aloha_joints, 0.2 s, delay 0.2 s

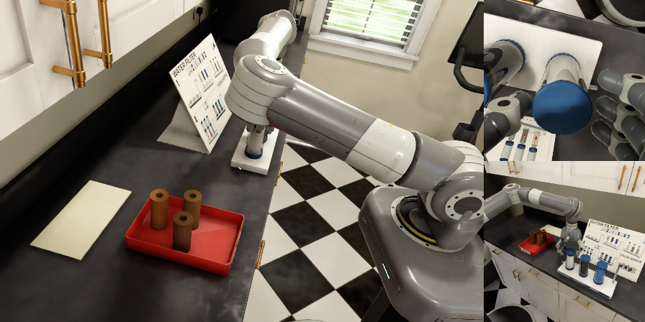R joints 10 77 -90 98 43 107 134, 343 -489 1081, 0 0 -100, 8 100 0, 66, tips 0 -46 176, 30 42 178, 0 43 178, -30 43 178. Torso joints 890. Camera 518 470 1640, -12 -79 -60, -99 4 14
[0.170, 1.341, -1.563, 1.710, 0.750, 1.859, 2.331, 0.44, 0.000, -0.046, 0.176, 0.030, 0.042, 0.178, 0.000, 0.043, 0.178, -0.030, 0.043, 0.178, 0.890]

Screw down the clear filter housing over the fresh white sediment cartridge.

[0.181, 1.179, -1.423, 1.712, 0.694, 1.655, 1.693, 0.43, 0.000, -0.045, 0.176, 0.030, 0.042, 0.178, 0.000, 0.043, 0.178, -0.030, 0.043, 0.178, 0.890]
